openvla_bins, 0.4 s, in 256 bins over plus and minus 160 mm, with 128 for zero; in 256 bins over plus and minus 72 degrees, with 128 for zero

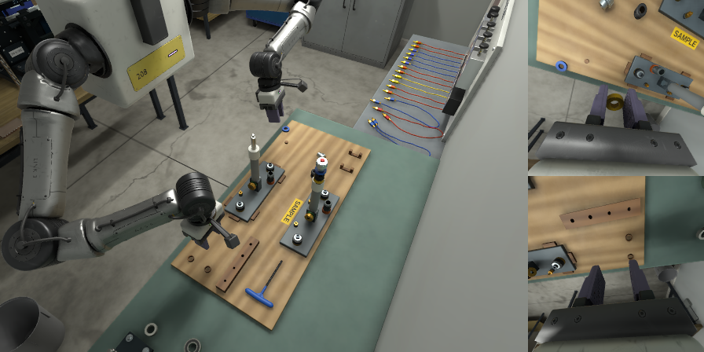R -142 150 794, 1 63 77, -52 67 -54, 40. L 40 -199 1035, 20 74 64, -36 67 -65, 27. Base. Camera 865, -1 -64 -77

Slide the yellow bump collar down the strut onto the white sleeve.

128 128 128 128 128 128 109 107 148 56 135 119 131 42 128 128 128
